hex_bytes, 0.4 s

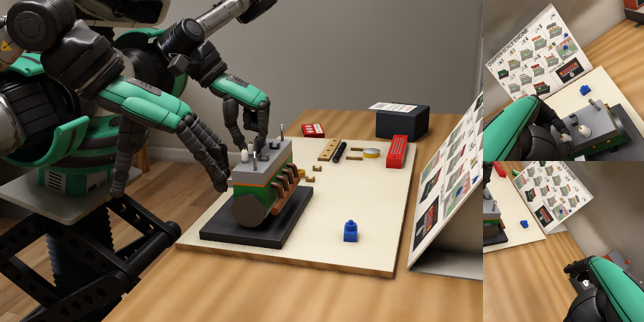R -99 229 583, 1 100 0, 99 -1 16, 96, tips 15 -12 123, 21 106 124, 4 106 125, -13 107 122, -28 104 102. L 0 299 911, 4 100 0, -98 4 19, 0, tips 15 -37 124, 16 -58 125, 7 -45 63, -10 -43 56, -22 -42 51. Base. Camera 1256, -2 34 94, 100 6 0

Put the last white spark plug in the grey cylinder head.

800800800800800800000800800800800800800800800800800800800800800800800800800800800800F517ED88B81E7E277781E800800800800800800800800800800800800
